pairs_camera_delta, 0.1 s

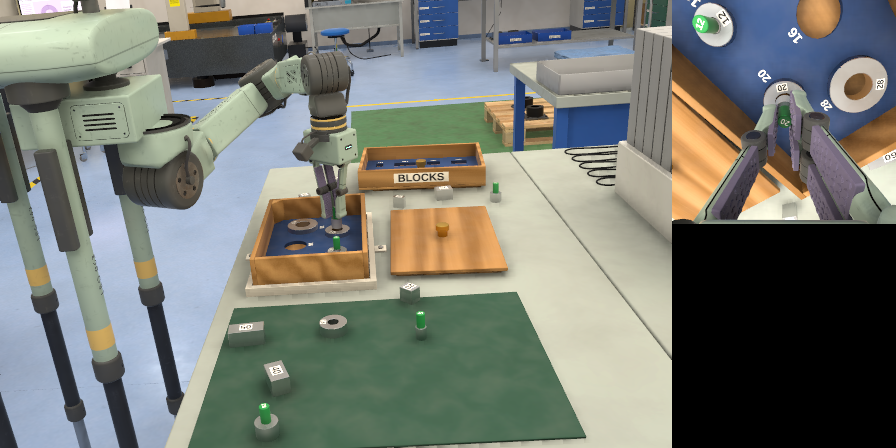R 0 -31 1227, 8 92 38, -75 -20 64, 10. Base. Camera 1357, -8 -92 -38

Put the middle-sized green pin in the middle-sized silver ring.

position x=+0 y=+3 z=+1 rotation rx=+0.1 ry=-0.2 rz=+0.5 grip=-2 | base forward=+0 left=+0 turn_left=+0.0
